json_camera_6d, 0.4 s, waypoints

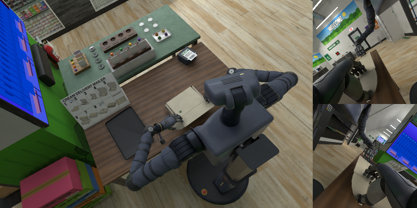R 387 -29 1337, -19 72 67, -83 25 -50, 57, tips 15 11 124, 21 83 126, 4 83 125, -12 83 122, -28 86 109. L 146 140 1300, 60 19 78, -61 74 29, 57, tips 15 -11 124, 21 -83 126, 4 -83 125, -12 -84 122, -27 -86 109. Base. Camera 2111, -19 -47 -86
{"right": {"position": [0.387, -0.029, 1.337], "rotation": [0.524, 0.647, -0.554, -0.831, 0.246, -0.499], "gripper": 0.057, "thumb": [0.015, 0.011, 0.124], "index": [0.021, 0.083, 0.126], "middle": [0.004, 0.083, 0.125], "ring": [-0.012, 0.083, 0.122], "little": [-0.028, 0.086, 0.109]}, "left": {"position": [0.146, 0.140, 1.300], "rotation": [0.523, 0.645, -0.558, -0.608, 0.740, 0.286], "gripper": 0.057, "thumb": [0.015, -0.011, 0.124], "index": [0.021, -0.083, 0.126], "middle": [0.004, -0.083, 0.125], "ring": [-0.012, -0.084, 0.122], "little": [-0.027, -0.086, 0.109]}, "base": [0.000, 0.000, 0.000]}

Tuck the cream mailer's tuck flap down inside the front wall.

{"right": {"position": [0.388, -0.015, 1.356], "rotation": [0.542, 0.681, -0.492, -0.741, 0.112, -0.662], "gripper": 0.057, "thumb": [0.016, 0.010, 0.124], "index": [0.021, 0.083, 0.126], "middle": [0.004, 0.083, 0.125], "ring": [-0.012, 0.083, 0.122], "little": [-0.028, 0.085, 0.109]}, "left": {"position": [0.155, 0.148, 1.320], "rotation": [0.543, 0.681, -0.491, -0.483, 0.732, 0.481], "gripper": 0.057, "thumb": [0.015, -0.011, 0.125], "index": [0.021, -0.083, 0.126], "middle": [0.004, -0.083, 0.126], "ring": [-0.012, -0.084, 0.122], "little": [-0.027, -0.086, 0.109]}, "base": [0.000, 0.000, 0.000]}
